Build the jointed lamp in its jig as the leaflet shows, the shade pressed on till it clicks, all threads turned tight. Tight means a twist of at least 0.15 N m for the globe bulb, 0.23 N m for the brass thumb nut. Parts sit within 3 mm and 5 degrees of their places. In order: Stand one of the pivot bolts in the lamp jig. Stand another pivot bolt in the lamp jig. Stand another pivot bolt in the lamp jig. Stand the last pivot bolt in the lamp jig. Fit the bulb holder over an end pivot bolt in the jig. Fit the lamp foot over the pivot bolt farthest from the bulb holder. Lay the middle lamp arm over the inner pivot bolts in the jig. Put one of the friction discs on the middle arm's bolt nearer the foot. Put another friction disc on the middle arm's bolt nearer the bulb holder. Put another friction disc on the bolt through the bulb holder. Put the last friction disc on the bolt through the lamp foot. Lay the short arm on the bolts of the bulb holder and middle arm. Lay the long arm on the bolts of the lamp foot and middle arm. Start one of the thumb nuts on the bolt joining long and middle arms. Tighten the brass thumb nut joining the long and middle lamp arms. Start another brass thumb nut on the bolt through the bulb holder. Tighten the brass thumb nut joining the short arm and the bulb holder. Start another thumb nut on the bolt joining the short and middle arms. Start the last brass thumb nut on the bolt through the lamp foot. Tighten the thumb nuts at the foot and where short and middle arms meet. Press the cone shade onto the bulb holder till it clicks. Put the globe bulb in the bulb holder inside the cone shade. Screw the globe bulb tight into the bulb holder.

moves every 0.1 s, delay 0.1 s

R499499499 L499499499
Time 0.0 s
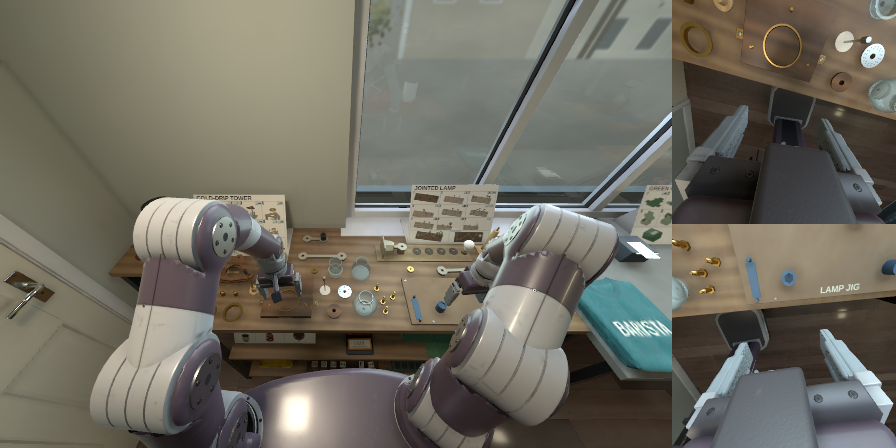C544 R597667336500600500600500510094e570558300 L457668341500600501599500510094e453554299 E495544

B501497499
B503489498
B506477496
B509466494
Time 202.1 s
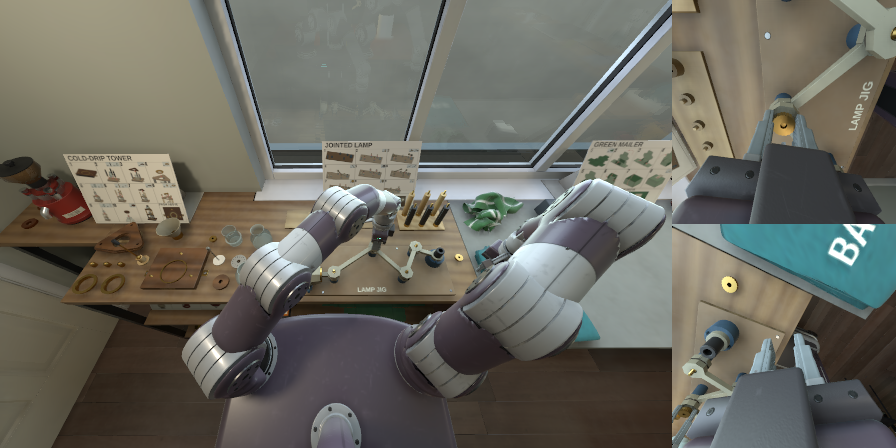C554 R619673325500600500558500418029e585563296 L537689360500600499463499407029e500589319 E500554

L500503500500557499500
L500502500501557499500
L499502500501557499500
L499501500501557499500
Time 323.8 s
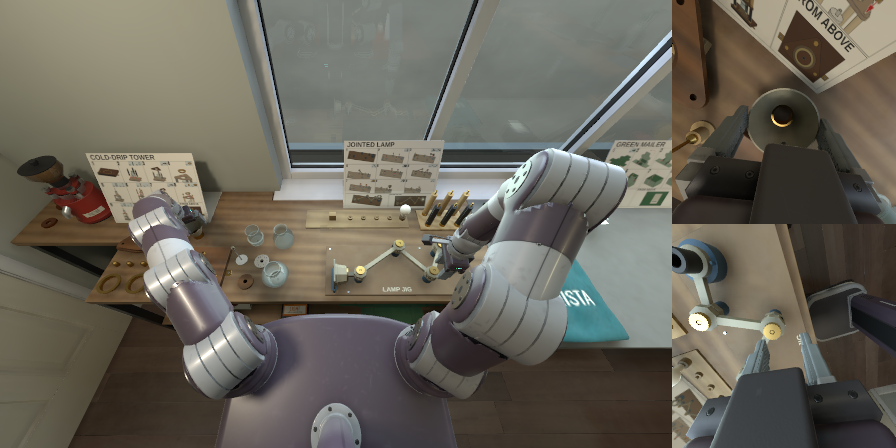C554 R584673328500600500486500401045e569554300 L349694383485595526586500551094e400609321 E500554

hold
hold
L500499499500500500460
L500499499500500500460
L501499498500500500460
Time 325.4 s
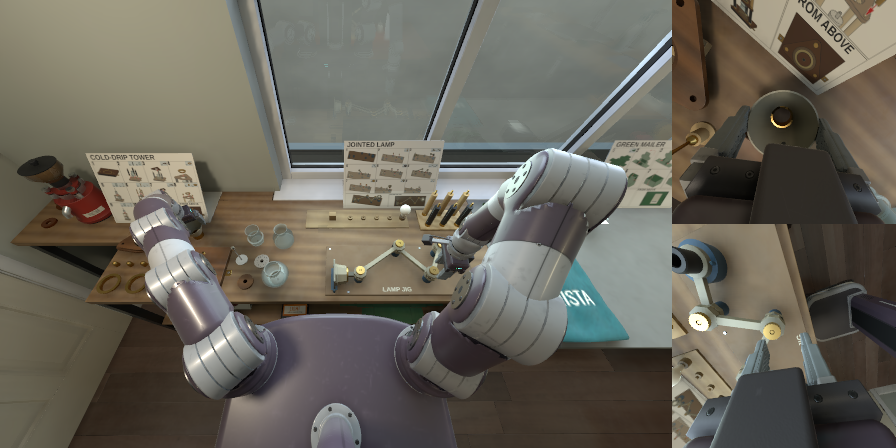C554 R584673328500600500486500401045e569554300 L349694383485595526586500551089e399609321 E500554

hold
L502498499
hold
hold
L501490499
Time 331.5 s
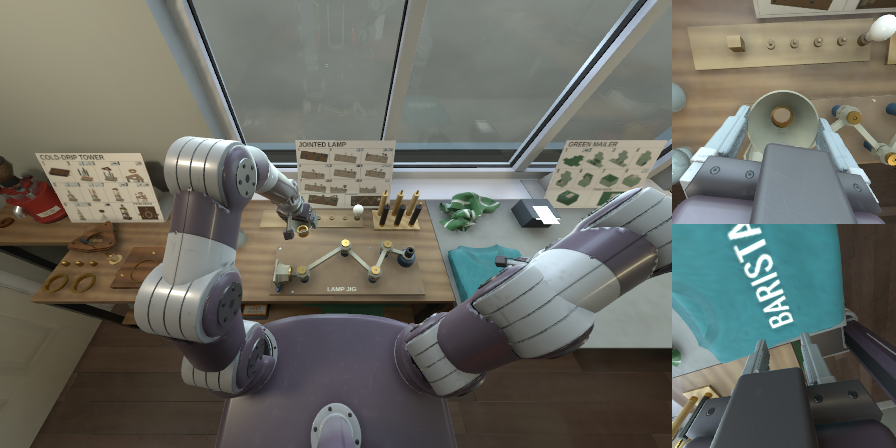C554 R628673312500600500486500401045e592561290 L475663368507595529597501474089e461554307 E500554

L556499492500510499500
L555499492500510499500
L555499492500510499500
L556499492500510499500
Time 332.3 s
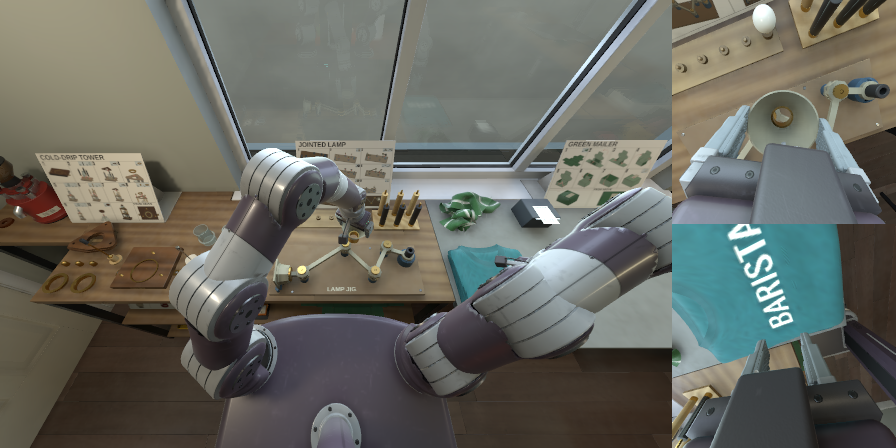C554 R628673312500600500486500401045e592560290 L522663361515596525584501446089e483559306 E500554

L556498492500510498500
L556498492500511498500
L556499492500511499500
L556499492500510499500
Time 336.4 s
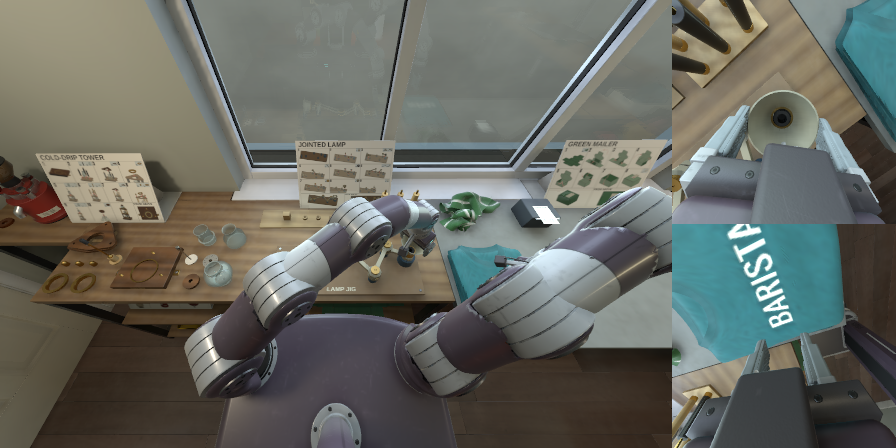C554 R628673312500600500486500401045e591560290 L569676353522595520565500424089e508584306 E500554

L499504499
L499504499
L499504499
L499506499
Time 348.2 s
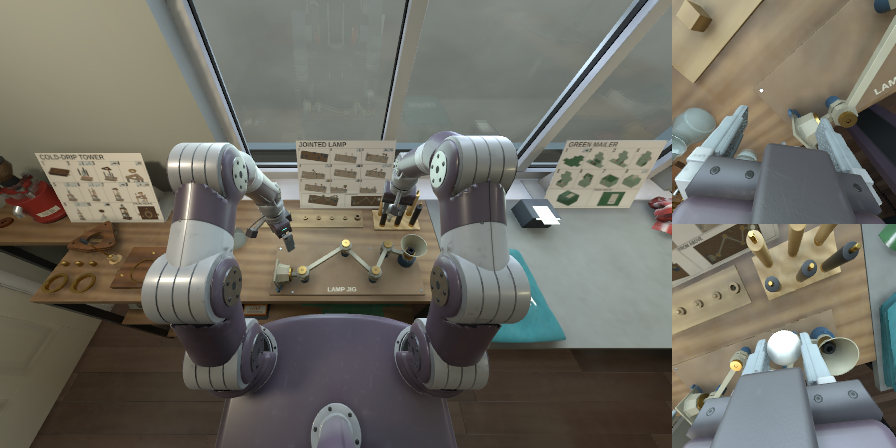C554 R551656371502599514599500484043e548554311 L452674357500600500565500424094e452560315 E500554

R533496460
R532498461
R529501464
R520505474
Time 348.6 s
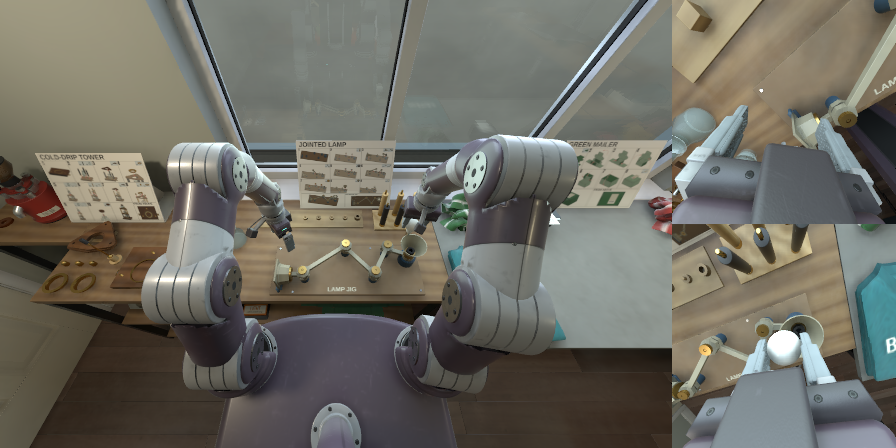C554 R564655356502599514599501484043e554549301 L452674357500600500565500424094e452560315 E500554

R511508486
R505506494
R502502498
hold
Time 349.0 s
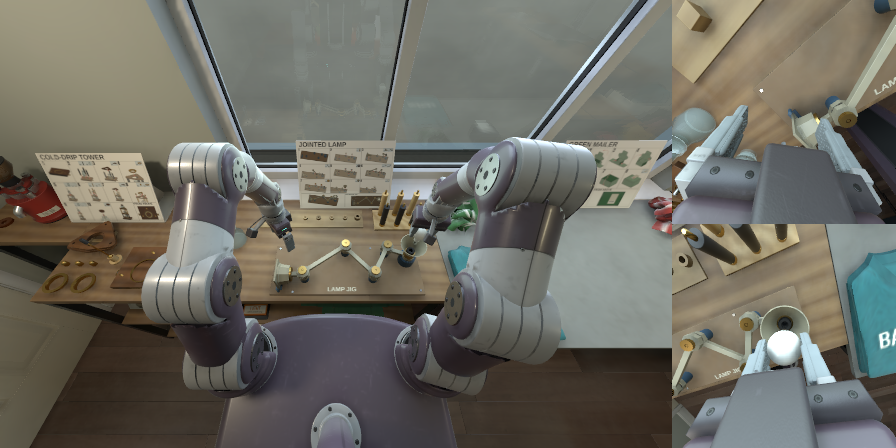C554 R567658352502599513599500484043e555549300 L452675357500600500565500424094e452560315 E500554

hold
hold
hold
R499504498
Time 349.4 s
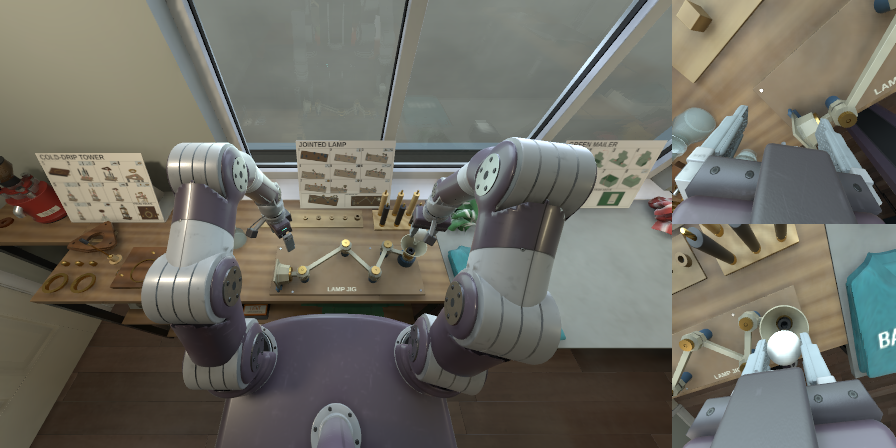C554 R567658352502599513599500484043e555549300 L452674357500600500565500424094e452560315 E500554

R499509498500500499500
R499512498
R499513499
R500513499
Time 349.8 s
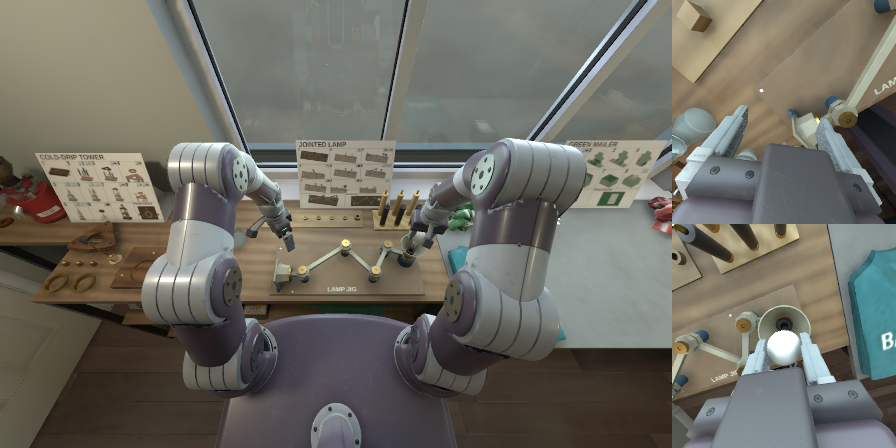C554 R567663352503599513599499484043e556552303 L452674357500600500565500424094e452560315 E500554

R500513499
R500512499
R500510499
R500506498
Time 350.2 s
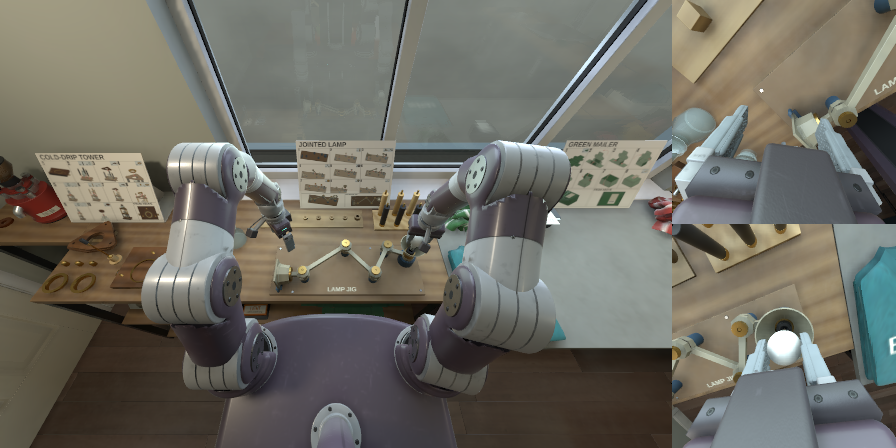C554 R567669352503599513599499484043e557555306 L452674357500600500565500424094e452560315 E500554

R499501498
hold
hold
hold
hold
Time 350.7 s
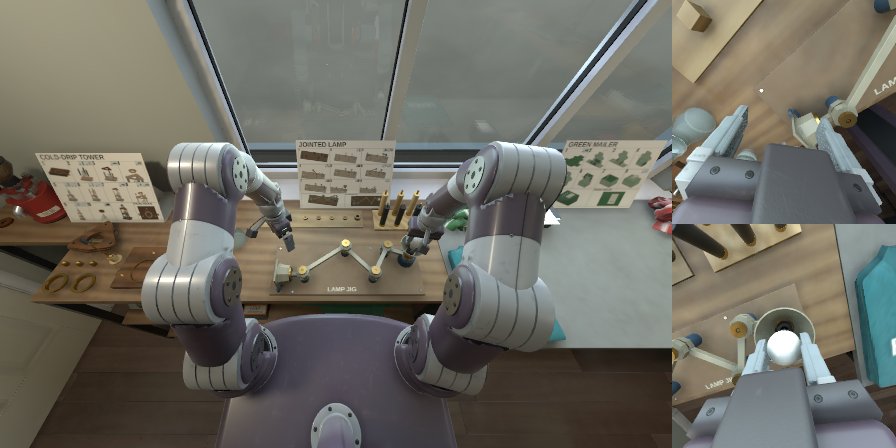C554 R567669352503599513599499484043e557555306 L452674357500600500565500424094e452560315 E500554

R500501499
R500502499
R500503499
R500504499
R500505499
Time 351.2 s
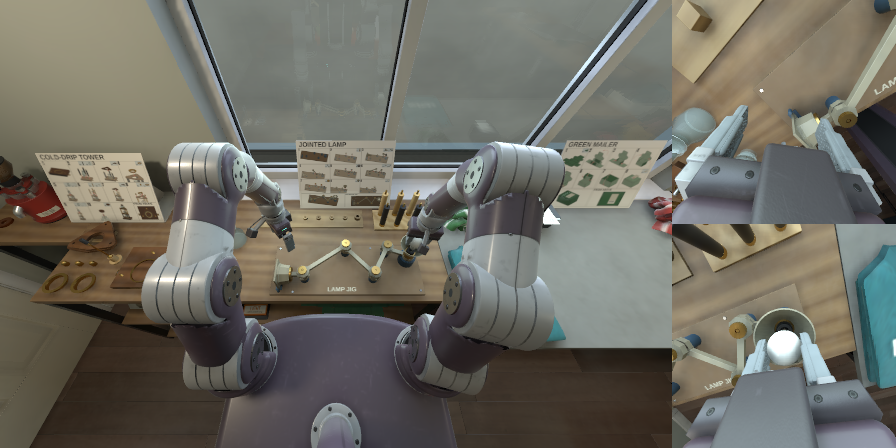C554 R567670352503599513599499484043e557556307 L452674357500600500565500424094e452560315 E500554

R500505499
R500504499
R499504499
R500499499
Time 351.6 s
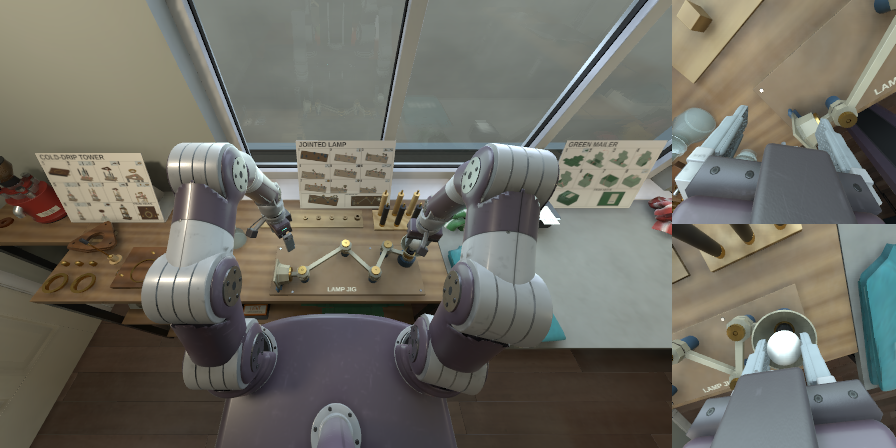C554 R567672352503599513599499484043e557557309 L452674357500600500565500424094e452560315 E500554

hold
R499499499500500500500
hold
hold
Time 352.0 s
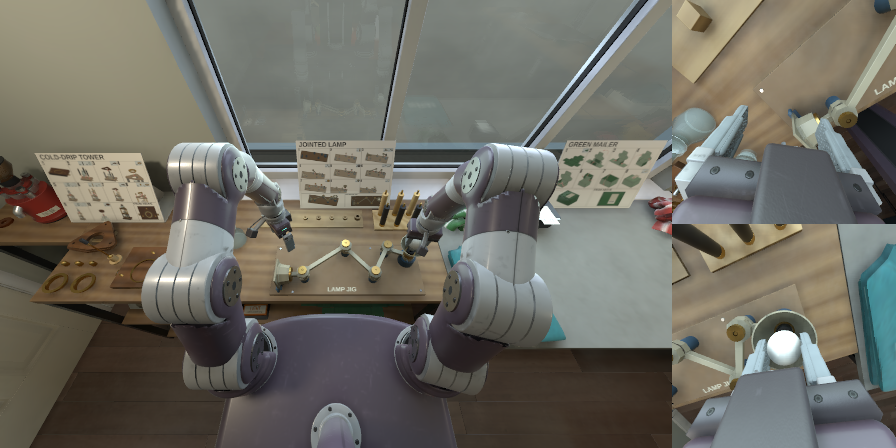C554 R567672352503599513599499484043e557557308 L452674357500600500565500424094e452560315 E500554

hold
R499499498500500500510
hold
hold
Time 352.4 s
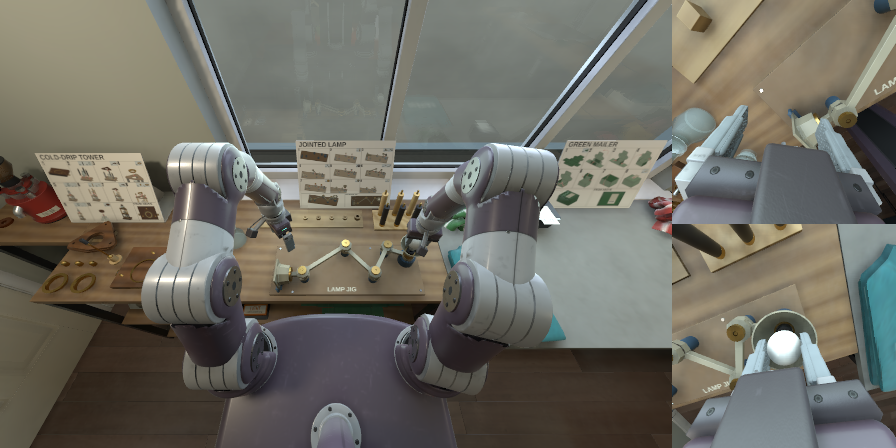C554 R567672352503599513599499484053e557557308 L452674357500600500565500424094e452560315 E500554

hold
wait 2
R500499499500487500500
R499499499499472500500
R499500499498459500500
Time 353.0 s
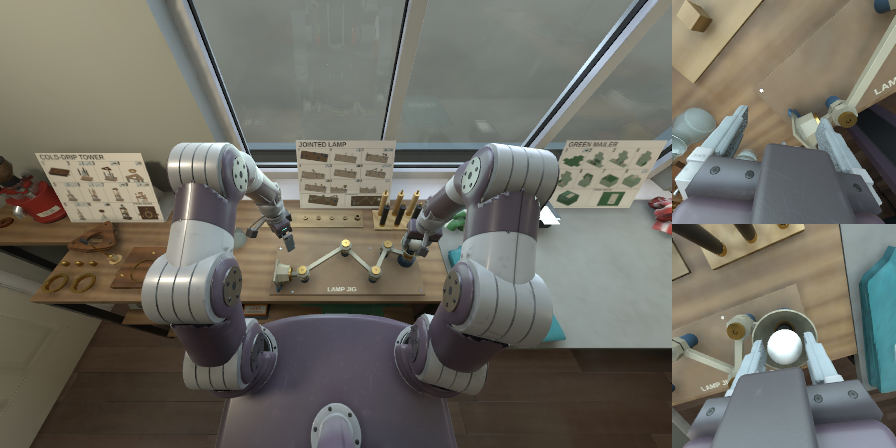C554 R567672352501599513600499497053e558557308 L452674357500600500565500424094e452560315 E500554

R499500499497450499500
R499499499497446498500
R499499499498445498500
R500500498498445498500
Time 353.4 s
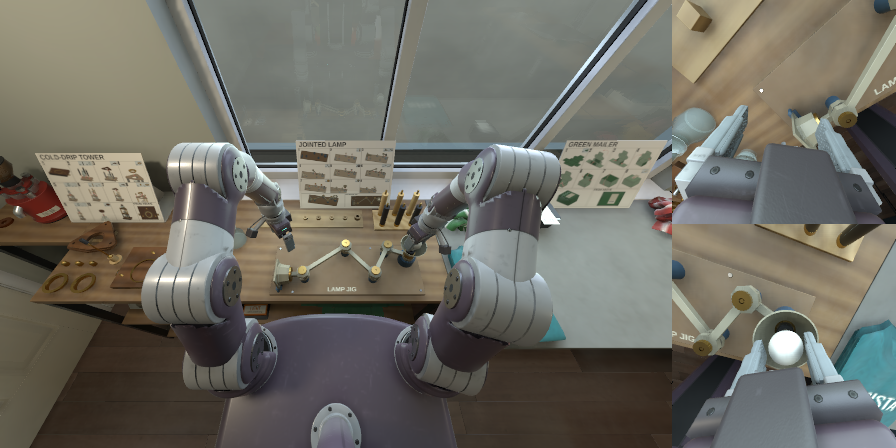C554 R566672352495600508576499565053e559558310 L452674357500600500565500424094e452560315 E500554

R500500498498445498500
R500499499499445497500
R500499499500445497500
R501499499500445497500
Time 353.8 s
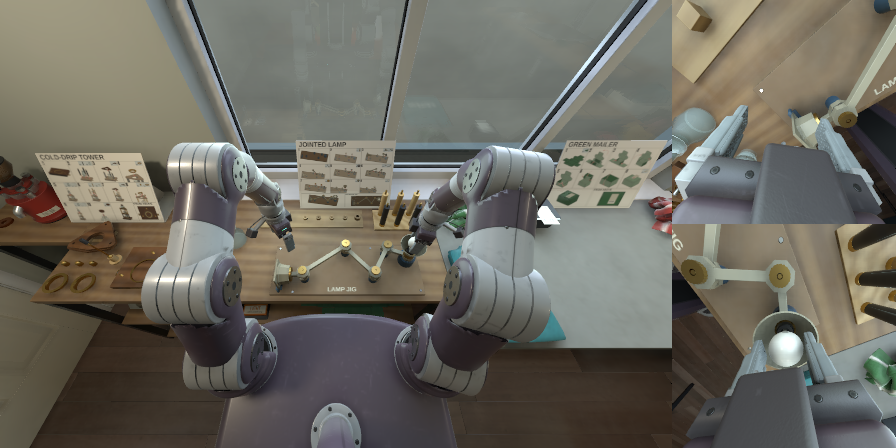C554 R566673352495600501504499600053e559560311 L452674357500600500565500424094e452560315 E500554

R501500499501447497500
R500500499501455497500
R500499499501466498486
R500499499500482499500
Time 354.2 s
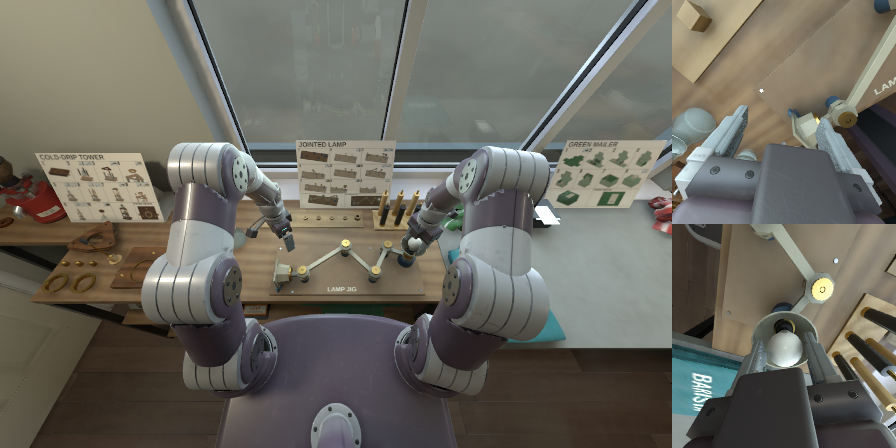C554 R567673352499600500437499578053e558560311 L452674357500600500565500424094e452560315 E500554

R500499499500494499500
hold
hold
R500499499500501500494
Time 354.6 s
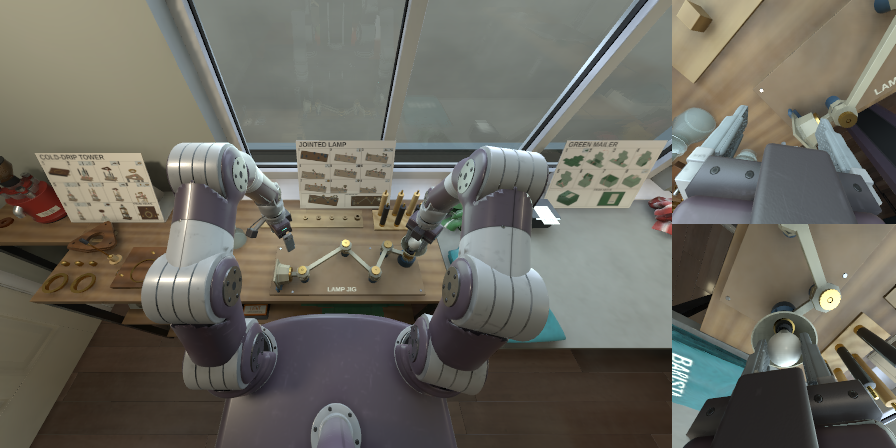C554 R567673352500600500429500571044e558560311 L452674357500600500565500424094e452560315 E500554

hold
hold
R500499499500523500500
R500499499500546500500
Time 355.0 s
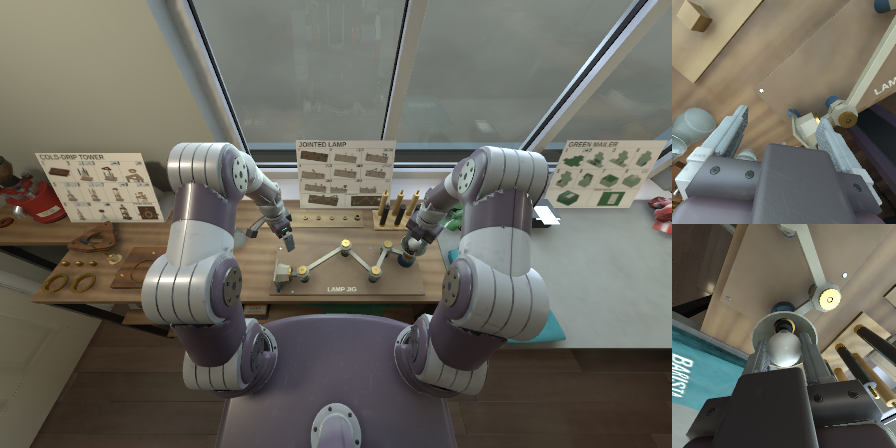C554 R567673352500600500439500580043e558560311 L452674357500600500565500424094e452560315 E500554

R500499499500555500500
R500499499500556500500
R500499499500556500500
R500499499500556500500
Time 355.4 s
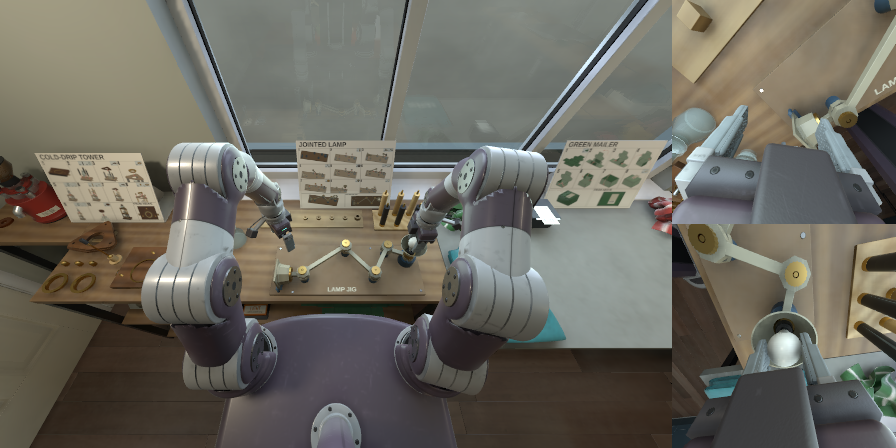C554 R567673352500600500518500598043e558560311 L452674357500600500565500424094e452560315 E500554

R500499498500556500500
R500499498500557500500
R500499498500556500500
R500499498501556500500
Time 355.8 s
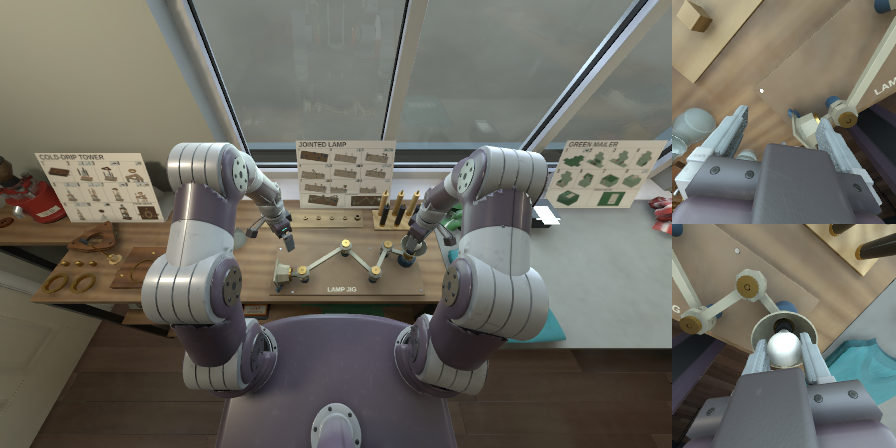C554 R567673352500600500585500553043e558560311 L452674357500600500565500424094e452560314 E500554

R500499498501556500500
R500499498500556500500
R499499498500556500500
R499499498500556500500
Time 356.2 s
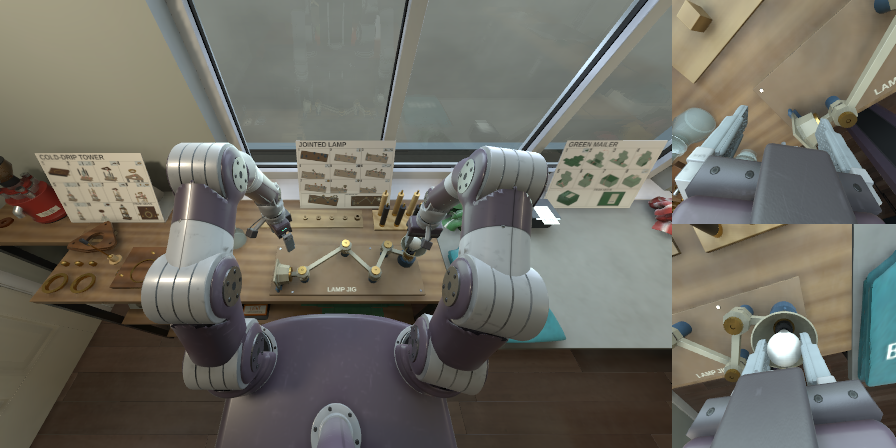C554 R567673352500600500596500472043e558560311 L452674357500600500565500424094e452560314 E500554

R499499498500556501500
R499499498500557501500
R499499498500557501500
R499499498500556500500
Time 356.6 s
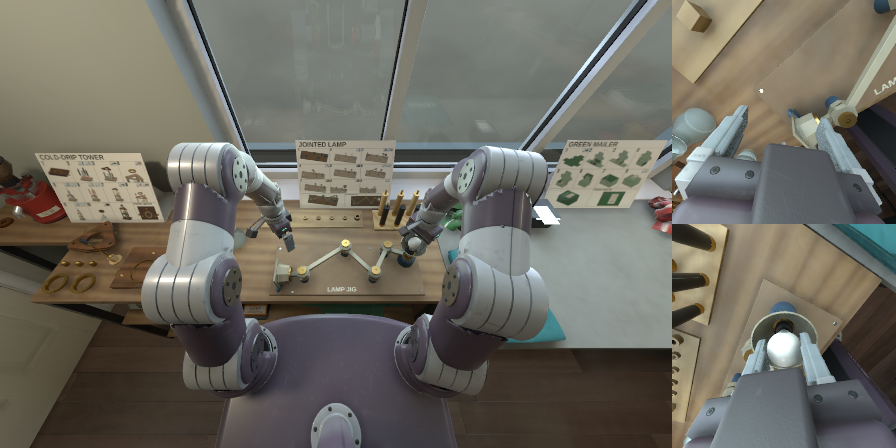C554 R567673352500600500544500410043e558560311 L452674357500600500565500424094e452560314 E500554

R499499498500556500500
R499499498501556500500
R499499499501556500500
R499499499501556501500
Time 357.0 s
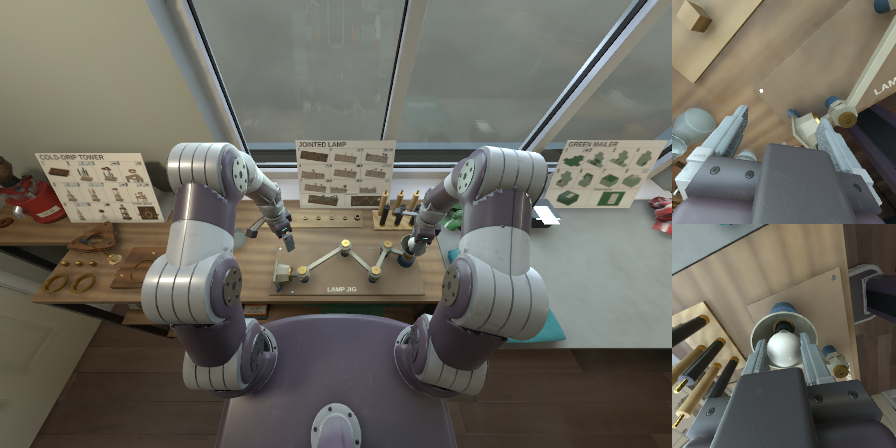C554 R567673352500600500463500407043e558560311 L452674357500600500565500424094e451560315 E500554

R499499499501556500500
R499499499500556500500
R499499499500556500500
R499499499501552500500
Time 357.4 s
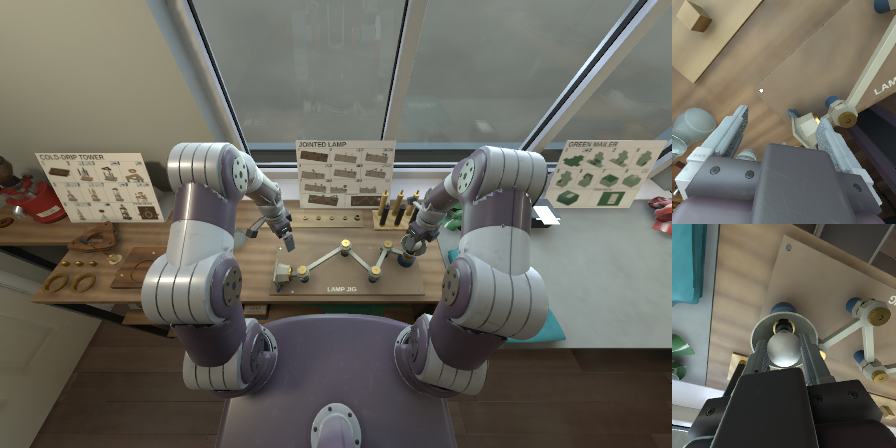C554 R567673352500600500406500466043e558560312 L452674357500600500565500424094e452560315 E500554

R499499499501533500500
R499499499500512500500
hold
hold
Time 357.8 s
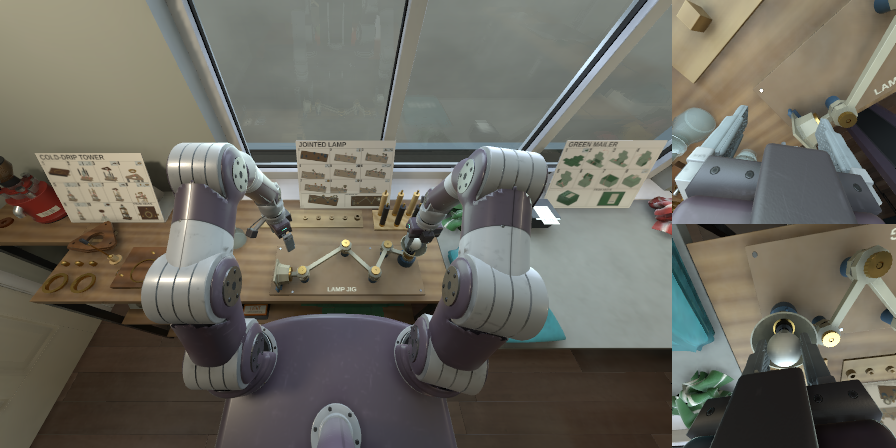C554 R567673352500600500400500494043e558560312 L452674357500600500565500424094e451560315 E500554

R499499499500500500510
hold
hold
hold
R500499499500496500500
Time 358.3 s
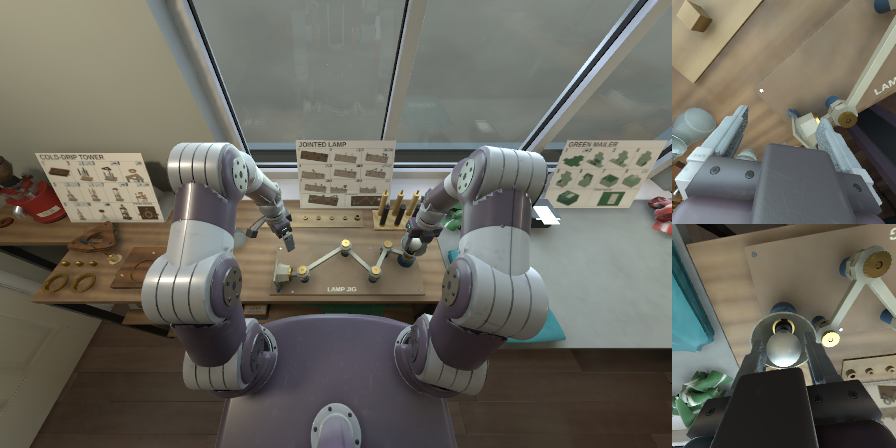C554 R567673352500600500400500494053e558560312 L452674357500600500565500424094e452560315 E500554

R500499499500478500500
R500499499500458500500
R500499499500448500500
R500499499500446500500
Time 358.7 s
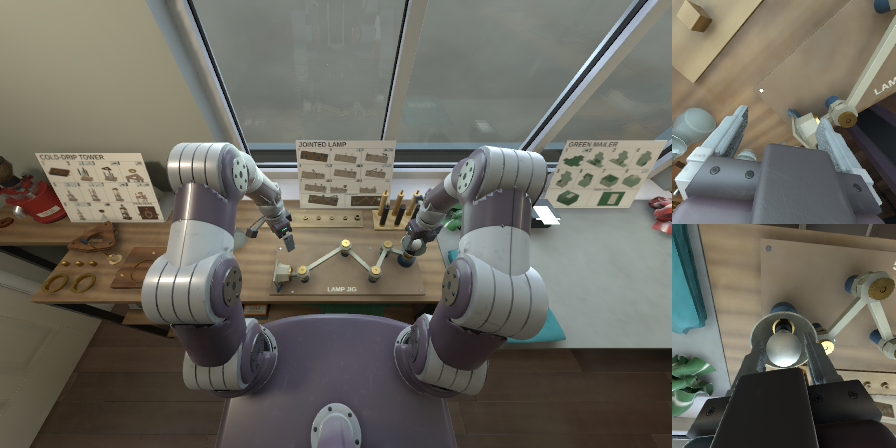C554 R567673352500600500411500454053e558560312 L452674357500600500565500424094e452560315 E500554

R500500499500446500500
R500500499500447500500
R500499499500446500500
R500499499500446500500
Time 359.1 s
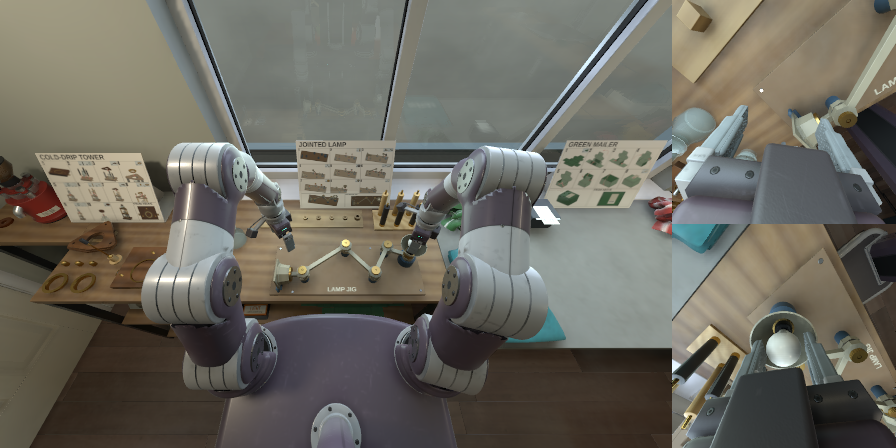C554 R567673352500600500471500404053e558560312 L452674357500600500565500424094e452560315 E500554

R500499499500446500500
R500499499500447500500
R500499499500447500500
R499499499500446500500
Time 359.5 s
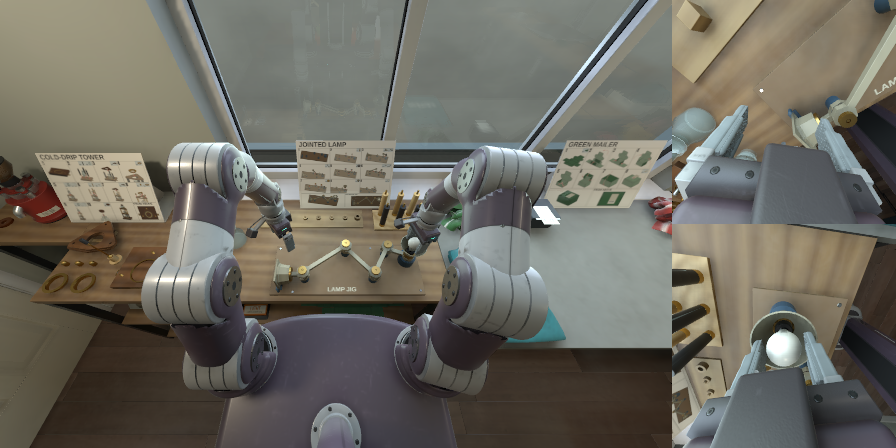C554 R567673352500600500548500413053e558560312 L452674357500600500565500424094e452560315 E500554

R499499499500446500500
R500499499500447500500
R500499499500446500500
R500499499500446500500
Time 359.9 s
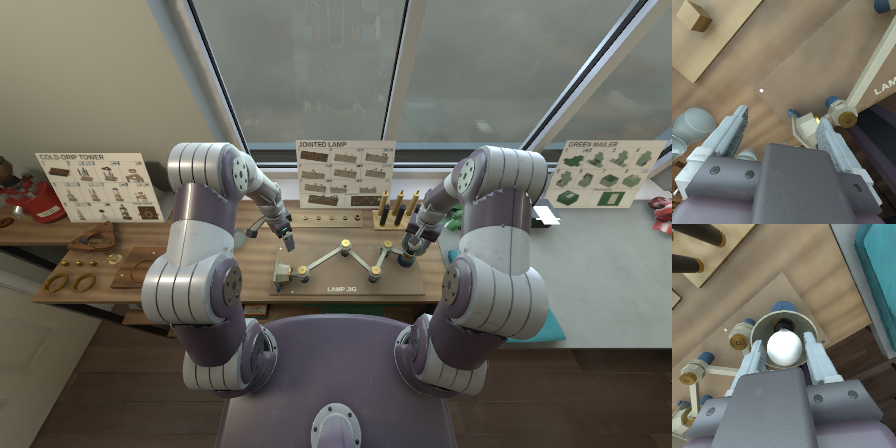C554 R567673352500600501597500474053e558560312 L452674357500600500565500424094e452560315 E500554

R500499499500446500500
R500499499500447499500
R500499499500447499500
R499499499500446500500
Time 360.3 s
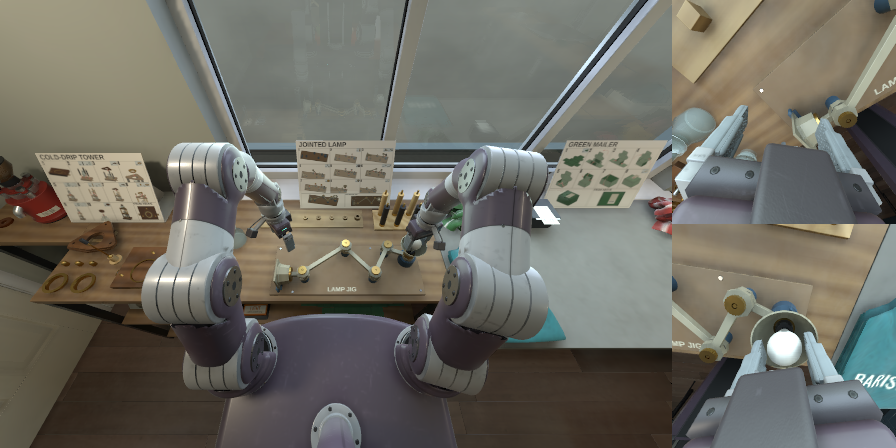C554 R567673352500600500586500551053e558560312 L452674357500600500565500424094e452560315 E500554

R500499499500446500500
R500499499500447500500
R500499499500446500500
R500499499500446500500
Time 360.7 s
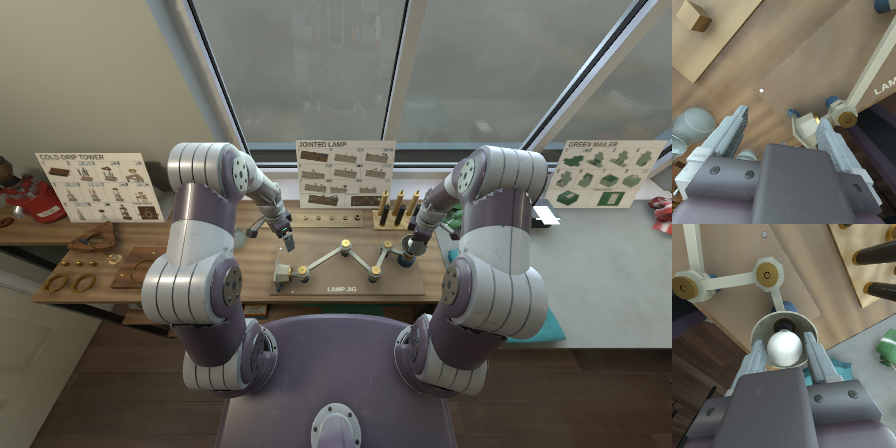C554 R567673352499600500523500597053e558560312 L452674357500600500565500424094e452560315 E500554

R500499499501446500500
R499499499501447500500
R499499499500447499500
R500499499500450499500
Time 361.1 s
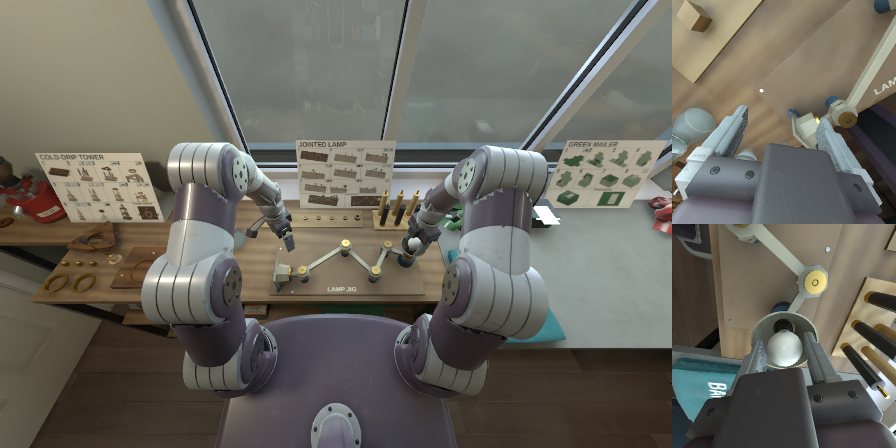C554 R567673352500600500446500584053e558560312 L452674357500600500565500424094e452560315 E500554

R500499499500468500500
hold
hold
R500499499500500500486
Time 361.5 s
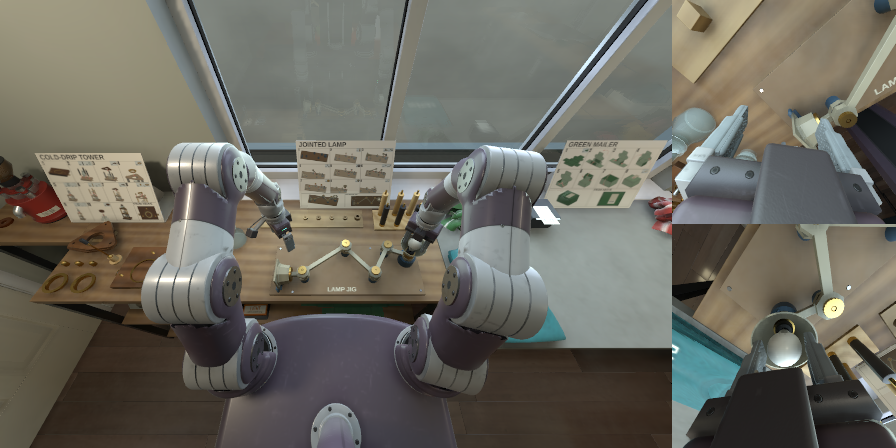C554 R567673352500600500418500558053e558560312 L452674357500600500565500424094e452560315 E500554

hold
hold
hold
R500499499501504500494
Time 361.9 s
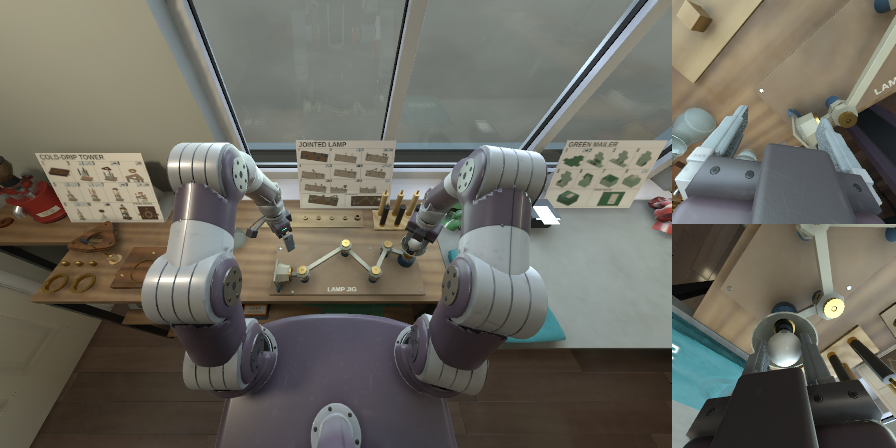C554 R567673352500600500418500558043e558560312 L452674357500600500565500424094e452560315 E500554

R500500499501524500500
R500500499500544500500
R500500499500554501500
R500500499501556501500
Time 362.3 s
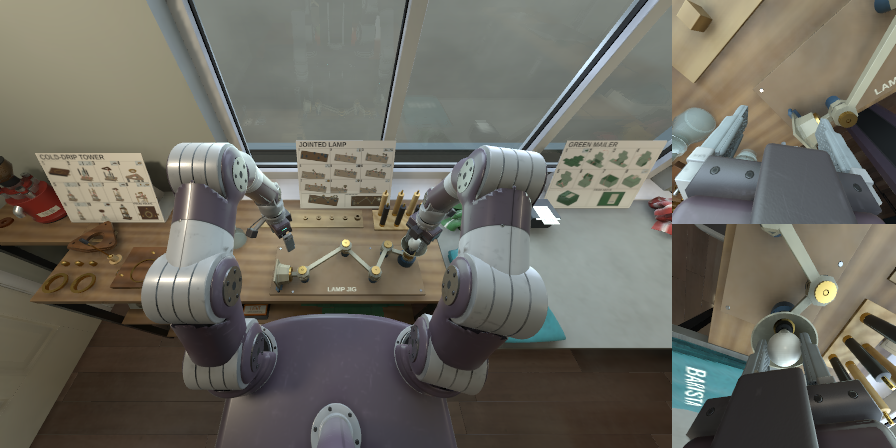C554 R567673352500600500460500592043e558560312 L452674357500600500565500424094e452560315 E500554

R500500499501556500500
R500500499500556500500
R500500499501556500500
R500500498501556500500
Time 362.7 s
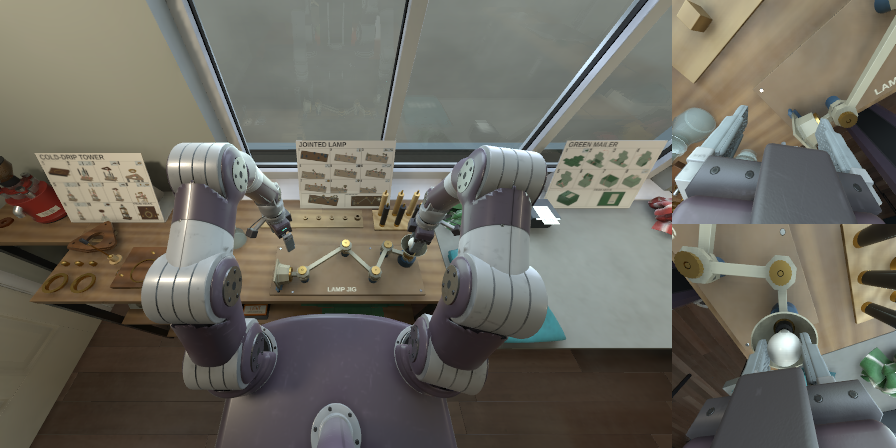C554 R567673352500600500541500591043e558560312 L452674357500600500565500424094e452560315 E500554

R500500498500556500500
R500500498500556500500
R500500498500556500500
R500500498500556500500
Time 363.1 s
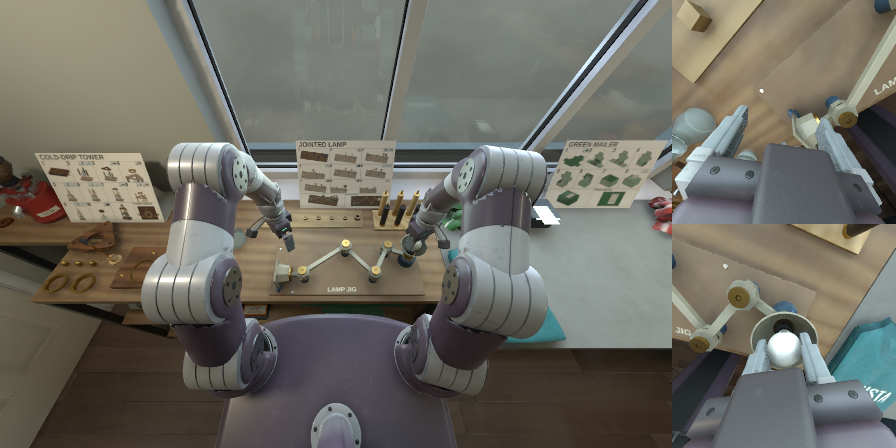C554 R567673352500600500595500531043e558560312 L452674357500600500565500424094e452560314 E500554

R500500498500556500500
R500500498500556500500
R499500498500556500500
R499500498500556500500
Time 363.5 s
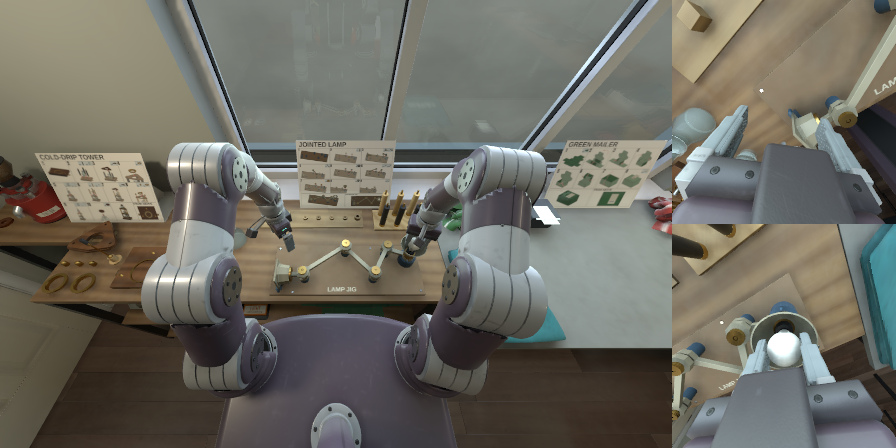C554 R567674352500600500587500450043e558560312 L452674357500600500565500424094e452560315 E500554

R499500498500556500500
R499500498500556500500
R499500498500556500500
R499500498500556500500
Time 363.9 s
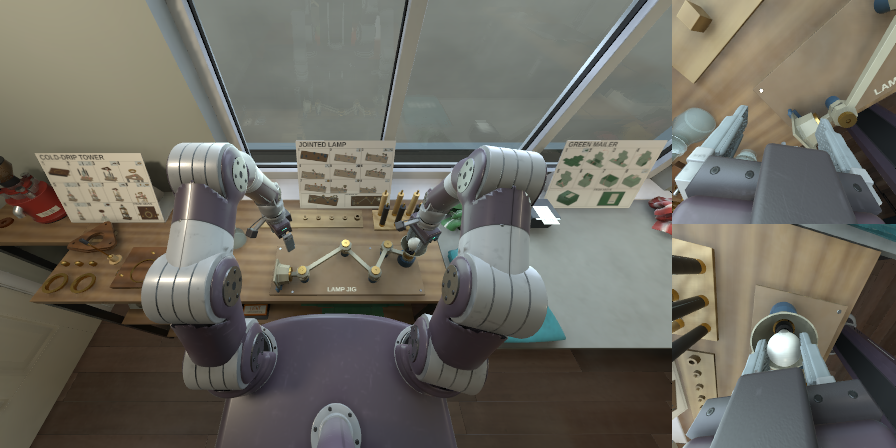C554 R567674352500600500521500402043e558560312 L452674357500600500565500424094e452560315 E500554

R499500498500556500500
R499500498500556501500
R499500499501556501500
R499500499500556500500
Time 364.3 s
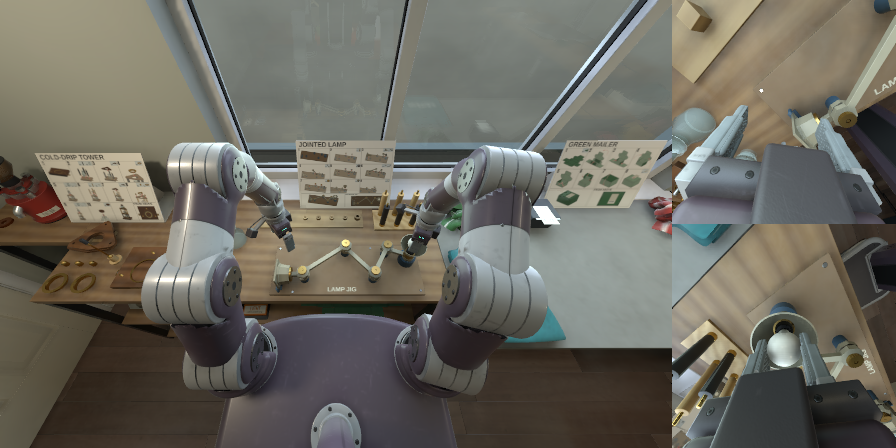C554 R567674352500600500441500419043e558560312 L452674357500600500565500424094e452560315 E500554

R499500499500556500500
R499500499500552500500
R499500499500533500500
hold
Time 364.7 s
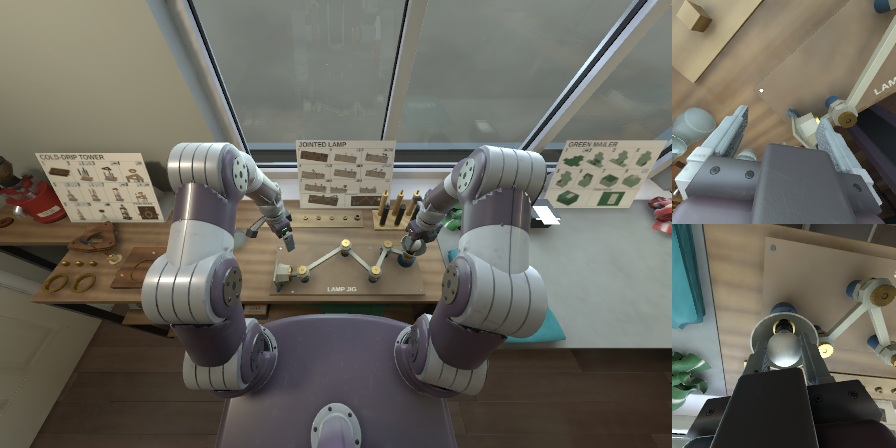C554 R567674352500600500403500476043e558560312 L452674357500600500565500424094e452560315 E500554

hold
R499499499500500500500
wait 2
R499499499500500500510
hold
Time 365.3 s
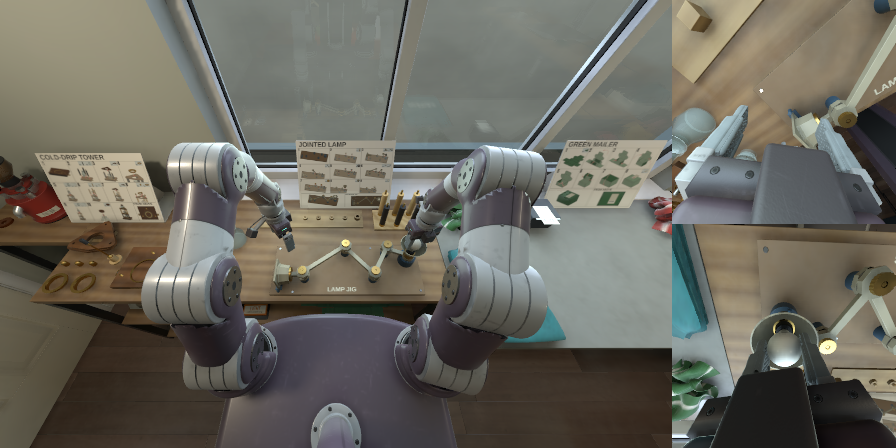C554 R567674352500600500403500477048e558560312 L452674357500600500565500424094e451560315 E500554

hold
hold
R500499499501496500500
R500499499501477500500
